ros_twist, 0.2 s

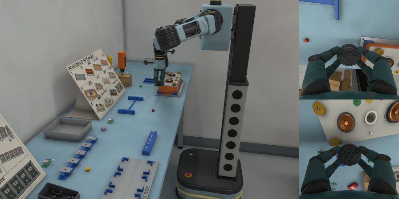R 368 -94 117, 0 0 -100, 18 98 0, 39, tips 19 -27 130, 19 28 131, -19 29 131, -19 -27 131. L 330 167 106, 0 1 -100, 9 -100 -1, 38, tips 19 26 130, 19 -28 131, -19 -28 131, -19 27 131. Base. Camera 64 1582 597, 21 -90 -39, -98 -22 -1

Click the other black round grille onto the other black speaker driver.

right_twist: {linear: {x: 0.000, y: 0.000, z: 0.000}, angular: {x: 0.00, y: 0.00, z: 0.00}}
right_gripper: {position: 0.024}
right_thumb: {thumb_x: 0.000, thumb_y: 0.000, thumb_z: 0.000}
right_index: {index_x: 0.000, index_y: 0.000, index_z: 0.000}
right_middle: {middle_x: 0.000, middle_y: 0.000, middle_z: 0.000}
right_ring: {ring_x: 0.000, ring_y: 0.000, ring_z: 0.000}
left_twist: {linear: {x: -0.113, y: -0.208, z: 0.003}, angular: {x: 0.00, y: 0.00, z: 0.00}}
left_gripper: {position: 0.024}
left_thumb: {thumb_x: 0.000, thumb_y: 0.000, thumb_z: 0.000}
left_index: {index_x: 0.000, index_y: 0.000, index_z: 0.000}
left_middle: {middle_x: 0.000, middle_y: 0.000, middle_z: 0.000}
left_ring: {ring_x: 0.000, ring_y: 0.000, ring_z: 0.000}
cmd_vel: {linear: {x: 0.000, y: 0.000}, angular: {z: 0.00}}
